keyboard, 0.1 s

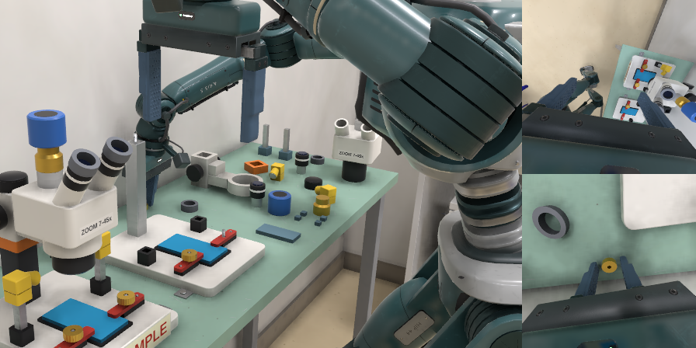R -219 542 1259, -15 99 7, -39 0 -92, 39. L -56 189 668, -1 100 1, -87 -1 48, 110. Base. Camera 541, 2 35 94, 100 -4 0

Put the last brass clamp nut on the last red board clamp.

R> x39
